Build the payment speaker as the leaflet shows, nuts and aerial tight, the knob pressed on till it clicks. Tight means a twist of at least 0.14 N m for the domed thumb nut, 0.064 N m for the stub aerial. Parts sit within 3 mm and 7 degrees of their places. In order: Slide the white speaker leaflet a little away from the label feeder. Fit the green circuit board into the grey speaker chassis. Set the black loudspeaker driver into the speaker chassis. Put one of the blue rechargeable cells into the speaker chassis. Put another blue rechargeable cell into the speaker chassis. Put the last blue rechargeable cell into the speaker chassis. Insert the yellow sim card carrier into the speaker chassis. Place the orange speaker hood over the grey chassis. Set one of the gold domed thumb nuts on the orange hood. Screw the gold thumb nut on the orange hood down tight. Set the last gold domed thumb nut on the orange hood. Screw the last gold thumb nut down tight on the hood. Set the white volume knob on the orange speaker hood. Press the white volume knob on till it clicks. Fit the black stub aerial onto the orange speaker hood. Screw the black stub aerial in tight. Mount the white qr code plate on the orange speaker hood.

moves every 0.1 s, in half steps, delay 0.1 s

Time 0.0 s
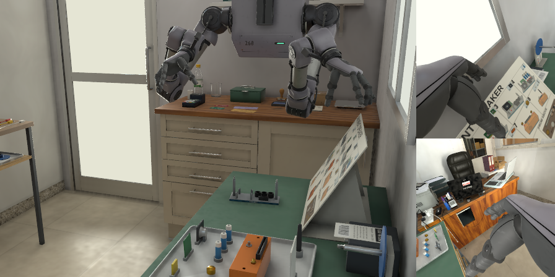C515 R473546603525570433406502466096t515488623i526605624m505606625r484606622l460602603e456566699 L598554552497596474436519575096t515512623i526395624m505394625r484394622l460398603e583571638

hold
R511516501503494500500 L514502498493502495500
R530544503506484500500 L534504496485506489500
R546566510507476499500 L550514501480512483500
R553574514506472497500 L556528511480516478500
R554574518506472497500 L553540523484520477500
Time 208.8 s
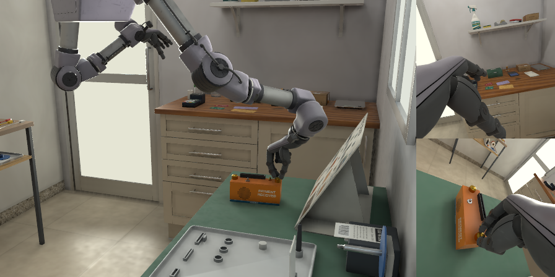C515 R554614563501600501424500565008t515535624i521558625m505558625r489540566l473538559e505529539 L452525711558577527487541410096t515513623i526394624m505393625r484394622l460398603e368544633

R494512497499528501500
R496510496499560501500
R496510496499576501500m500501502
R494510497499584501500m500501502
R493510495499592501500
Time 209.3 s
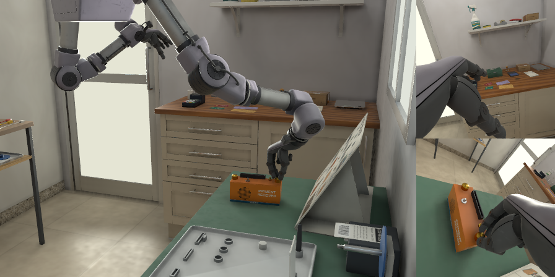C515 R553615564500600500457500590009t515534625i521558625m505557624r489540566l473538559e494534525 L452525711558577527487541410096t515513623i526394624m505393625r484394622l460398603e368544633

R493510495500596500500t499501499m500502502
R494510497500598500500t499502499
R493510498500602503500m500503503
R493510498500602503500t500502500
R493510498500602500500
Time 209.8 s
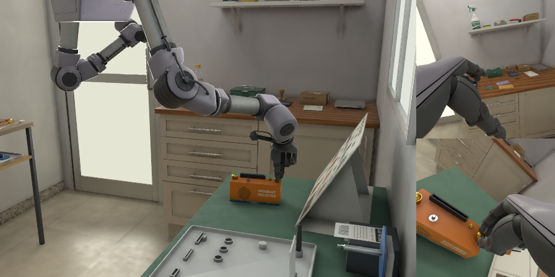C515 R553615564500600500544500590008t514535624i521559625m505557624r489540566l473538559e472539513 L452525711558577527487541410096t515513623i526394624m505393625r484394622l460398603e368544633

R492510500500602500500
R493510501501598501500m500504504
R494512503501600501500t501502500m500505504
R494512503500602503500
R494512503500604503500
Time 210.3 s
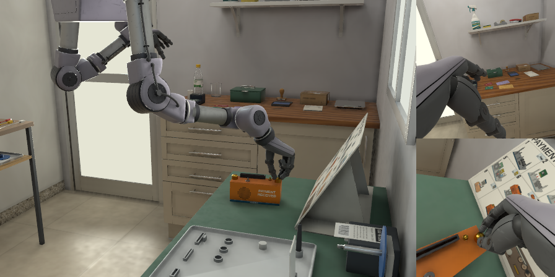C515 R553614564500600500598500518008t514535625i521559625m505556625r489540566l473538559e458545528 L452525711558577527487541410096t515513623i526394624m505393625r484394622l460398603e368544633

R494512503500604500500t501502499m500506503
R494512503500604500500m500507503
R497512503501600501500
R497512503501598501500m500507503
R496510501500592500500t501502500
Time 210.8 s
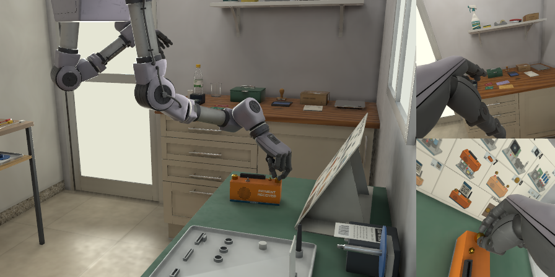C515 R554614564500600500573500431008t515535624i521559625m505557625r489540566l473538559e466545548 L452525711558577527487541410096t515513623i526394624m505393625r484394622l460398603e368544633

R496510501500586500500m500507504
R497510500501578501500
R497510500501562501500t501501500
R494510500500534500500
Rt501500500
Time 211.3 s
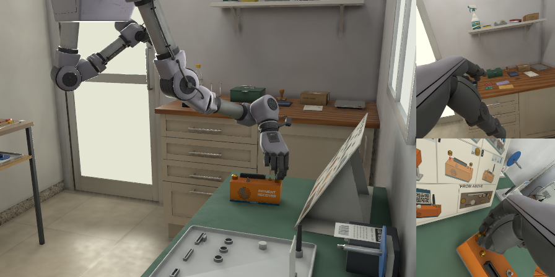C515 R554614564500600499515499401007t515536624i521559625m505559625r489540566l473538559e479540558 L452525711558577527487541410096t515513623i526394624m505393625r484394622l460398603e368544633

hold
R494512500
Rt500499500
hold
R494506500t500497500i500502500m500508503
R497498500
R497492500503488500500m500508503
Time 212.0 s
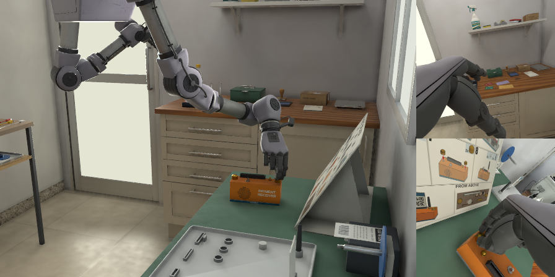C515 R554614564500600499513499401011t516534624i522559625m505562627r489540566l473538559e479540558 L452525711558577527487541410096t515513623i526394624m505393625r484394622l460398603e368544633

R503492500503458500500t499499500m500498498
R500498500500434500500m500495497
R497502500500422500500
R497500500501416499500t500501500
R500500500501410499500t501506498i500497499m500496498
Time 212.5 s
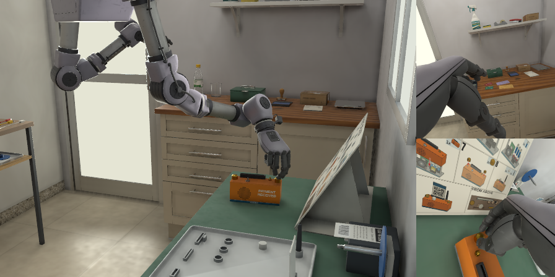C515 R553613564499600500560500420013t515533624i522560625m505561625r489540566l473538559e466545548 L451525711558577527487541410096t515513623i526394624m505393625r484394622l460398603e368544633

R499500499501404499500t500501500i500499500m500499500
R497500500501402499500t500501500i500499500m500499500
R499500499501398499500t500507498i500497499m500497499r500500499l500500499
R500498500503398500500t500499500i500499500m500499500r500500501l500500501
R501498499503398500500t500501500i500499500m500499500r500500501l500500501
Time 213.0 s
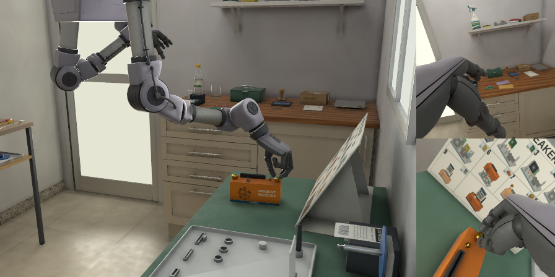C515 R553614564499600499600501499004t515539623i521557624m505558624r489540565l473538559e458545528 L451525711558577526487541410096t515513623i526394624m505393625r484394622l460398603e368544633

R501498499503398500500t501506498i500497499m500497499r500500498l500500499
R501498499503398500500t502516494i499492497m500493496l500500497
R501498499503402500500t500496501i500502501m500501501r500500501l500500501
R500498500504400502500r500500502l500500502
R500498500503400503500t499491503
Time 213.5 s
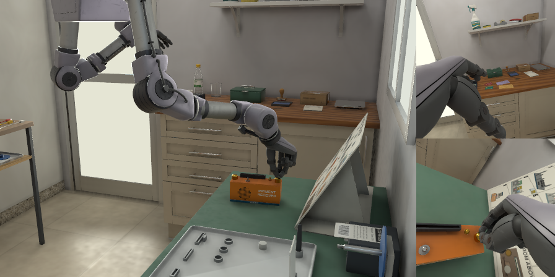C515 R553614563500600498560501580000t516541622i521556625m505556624r489540565l473537559e471539512 L451525711558577527487541410096t515513623i526394624m505393625r484394622l460398603e368544633

R501496501503396503500
R501496501503398503500
R501496501503402503500
R501498501503406503500
R501498501500414503500
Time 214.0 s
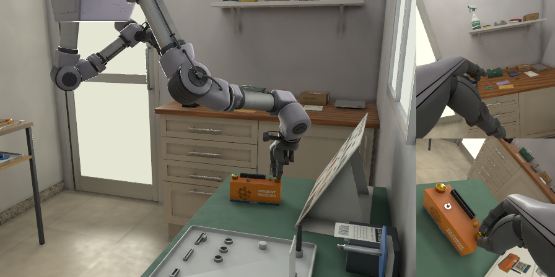C515 R553613563501600500471501596009t515535624i521559626m505558625r489540566l473538560e493534523 L451525711558577527487541410096t515513623i526394624m505393625r484394622l460398603e368544633

R501500501499418501500
R501502501500428503500
R499508501500456503500
R494514500499486501500
R493514498499524501500
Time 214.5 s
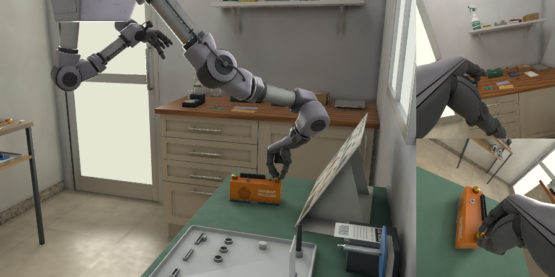C515 R554614563501600501423500564008t515535624i521558625m505558625r489540566l473538560e505528540 L452525711558577527487541410096t515513623i526394624m505393625r484394622l460398603e368544633

R493510495499556501500m500502501
R495508494499576501500t500501500m500503502
R493510495499584501500
R494510497499590501500m500502503
R494510497500594503500i500499499m500503503
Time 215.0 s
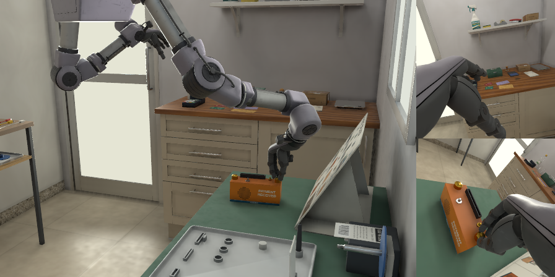C515 R553615563501600500471500596009t515534625i521559626m505557624r489540566l473538560e490535521 L452525711558577526487541410096t515513623i526394624m505393625r484394622l460398603e368544633

R493510498500600503500t501502500
R493510498500602500500m500504504
R493510498500604500500i500499500
R492510500501604501500m500505504
R493512501501600501500t500502499
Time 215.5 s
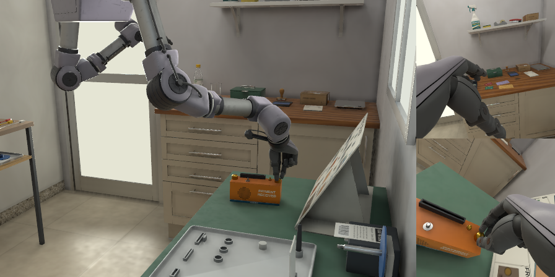C515 R553615563500600499559500580008t515534625i521559625m505556624r489540566l473538560e468541515 L452525711558577527487541410096t515513623i526394624m505393625r484394622l460398603e368544633

R493512501501598501500t500503499m500506504
R494512503500596503500
R494512503500600503500m500507504
R494512503501604501500t501503499
R494512503500604500500m500508504
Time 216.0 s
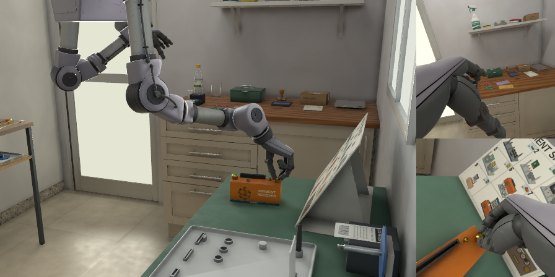C515 R553614564500600500600500502007t514535625i521558625m505557625r489540566l473538560e458546531 L452525711558577527487541410096t515513623i526394624m505393625r484394622l460398603e368544633

R496512501500604500500
R497512503501602501500
R496512501501598501500m500508504
R496512501501592501500t501501500m500508504
R496512501501588501500
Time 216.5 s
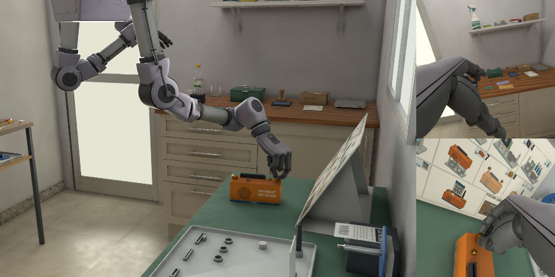C515 R554614564501600500563500422006t515537624i521558625m505558625r489540566l473538560e468544550 L452525711558577527487541410096t515513623i526394624m505393625r484394622l460398603e368544633

R497512500500584503500t501500500m500508503
R494512500500568503500
R494512500500538500500t500499500
R493510498500514500500
Rm500507504
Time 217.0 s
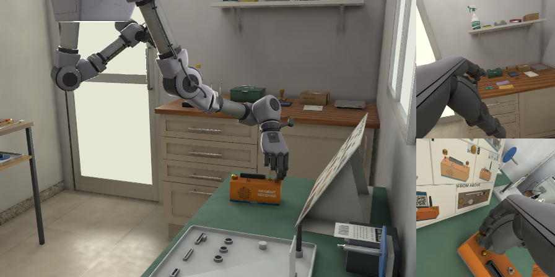C515 R554615564501600499513499401007t516536624i521558625m505559625r489540566l473538560e480540558 L452525711558577527487541410096t515513623i526394624m505393625r484394622l460398603e368544633

R494510500501502501500t500499500
hold
R494508500t499497501i500502500m500509504
R494498500
R497492500503492500500
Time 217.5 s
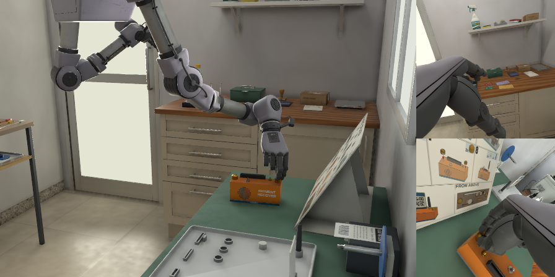C515 R554614564500600500512500401011t515534624i521559625m505561626r489540566l473538560e480540558 L452525711558577527487541410096t515513623i526394624m505393625r484394622l460398603e368544633

R500492500501466499500m500499499
R500496500500438500500m500494497
R497502500500424500500m500494497
R499502501501418499500t500502499i500499500m500494498
R500500500501412499500t501506499l500500499
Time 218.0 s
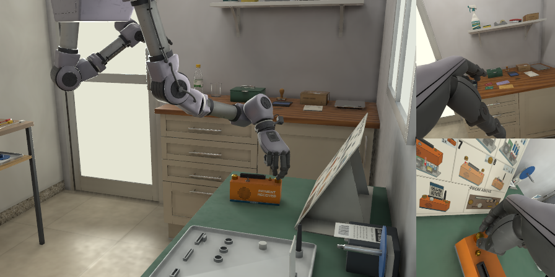C515 R553613564499600500557500418013t515533625i522560625m505561626r489540566l473538560e466545549 L451525711558577527487541410096t515513623i526394624m505393625r484394622l460398603e368544633

R499500499501406499500t500501500i500501501m500499500
R499500499501400499500t500502500i500499500m500499500
R499500499501398499500t500499500
R500498500503396500500
R500498500503398500500
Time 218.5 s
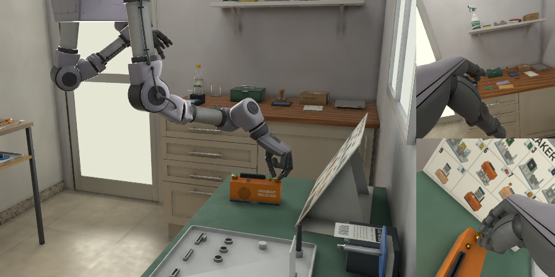C515 R553614564499600499600501495007t515536624i521559625m505558625r489540566l473538559e457545529 L451525711558577526487541410096t515513623i526394624m505393625r484394622l460398603e368544633

R501498499503398500500
R501498499503400500500
R501498499503400500500
R500498500503400500500
R501498499503398503500
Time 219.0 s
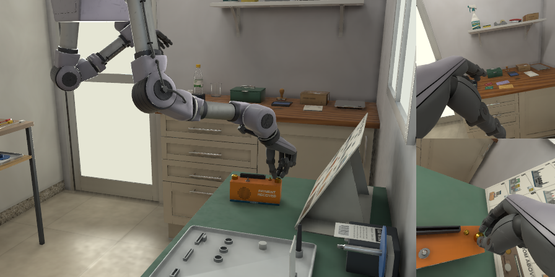C515 R553614563501600499563501578008t515536624i521559625m505558625r489540566l473538559e470540513 L451525711558577527487541410096t515513623i526394624m505393625r484394622l460398603e368544633

R503498500503398503500
R501498501503400503500m500501500l500500501
R500498500503400503500
R501496501501408504500
R501496501500414503500
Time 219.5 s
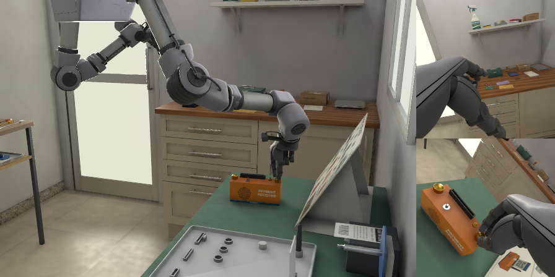C515 R553614563501600500474501597008t515536624i521558625m505558625r489540566l473538560e492534522 L451525711558577527487541410096t515513623i526394624m505393625r484394622l460398603e368544633

R501500501500418503500
R501502501500424503500
R497506503500448503500
R493514501
R494514500499518501500
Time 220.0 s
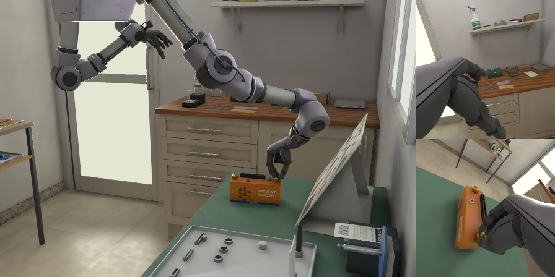C515 R553615563501600501423500564008t515536624i521558625m505558625r489540566l473538560e505528540 L452525711558577527487541410096t515513623i526394624m505393625r484394622l460398603e368544633

R497510497497552500500
R494510497499574501500i500501500m500503502
R494508497499582501500t500506498i500498499m500500501r500500499l500500499
R494508497499590501500t500507498i500497499r500500498l500500498
R494510497500596503500m500499500r500500497l500500497
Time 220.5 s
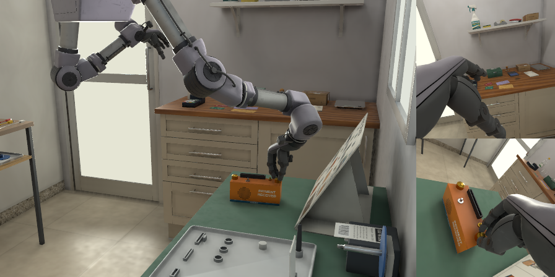C515 R553615563501600499467501595008t515536624i521559625m505558624r489540565l473538559e491535521 L452525711558577526487541410096t515513623i526394624m505393625r484394622l460398603e368544633

R494510497501600501500
R494510500500602500500r500501498l500501498
R494510500500604500500
R494508500501602501500
R496508501501600501500
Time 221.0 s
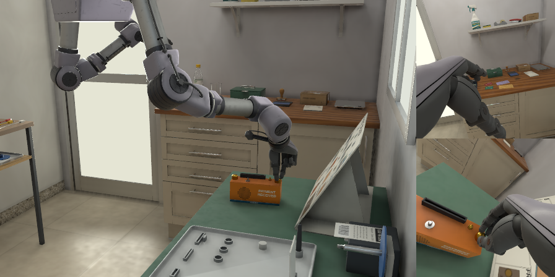C515 R553615563500600500557500582007t515537624i521558625m505559623r489541562l473539556e468541514 L452525711558577527487541410096t515513623i526394624m505393625r484394622l460398603e368544633

R496510501500598500500
R496510501500598500500
R497508503501602501500
R497510503501600501500
R497510503499604501500
